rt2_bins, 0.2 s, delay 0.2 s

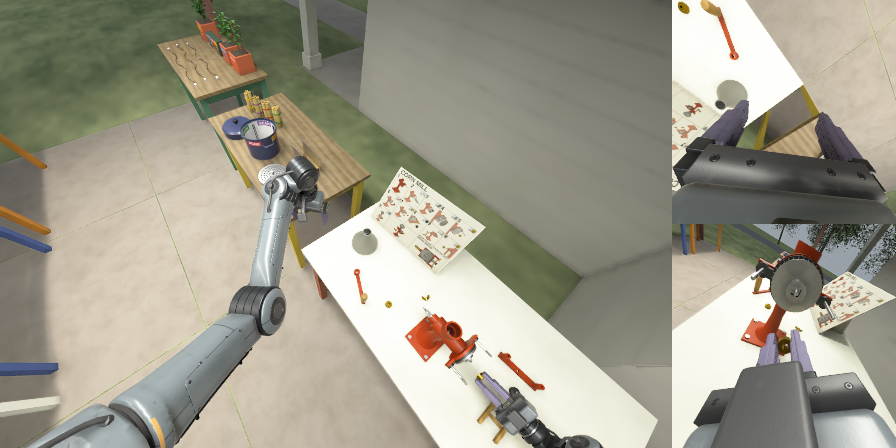R 286 -441 143, 64 75 -16, 68 -46 58, 20. L 620 193 355, 0 0 -100, 0 100 0, 94. Base. Camera 227 15 990, 52 12 -85, 22 -98 0

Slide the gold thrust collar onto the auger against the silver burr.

0 129 132 142 139 107 136 255 128 128 128 128 128 128 0 128 128 128
